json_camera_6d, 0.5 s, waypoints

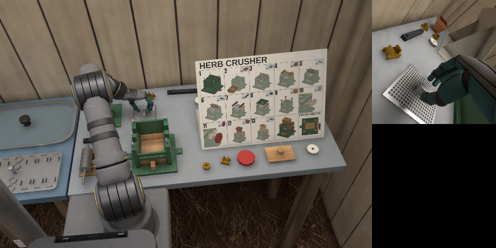R -157 -57 1289, 19 64 74, 98 -17 -10, 24, tips 13 20 105, 18 57 106, 3 56 106. Base. Camera 956, -5 -66 -75
{"arm": {"position": [-0.157, -0.057, 1.289], "rotation": [-0.061, -0.748, 0.661, 0.980, -0.169, -0.101], "gripper": 0.024, "thumb": [0.013, 0.020, 0.105], "index": [0.018, 0.057, 0.106], "middle": [0.003, 0.056, 0.106]}, "base": [0.000, 0.000, 0.000]}

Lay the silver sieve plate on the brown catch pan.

{"arm": {"position": [-0.157, -0.048, 1.299], "rotation": [-0.064, -0.748, 0.661, 0.981, -0.170, -0.097], "gripper": 0.000, "thumb": [0.013, 0.031, 0.105], "index": [0.018, 0.046, 0.106], "middle": [0.003, 0.050, 0.106]}, "base": [0.000, 0.000, 0.000]}
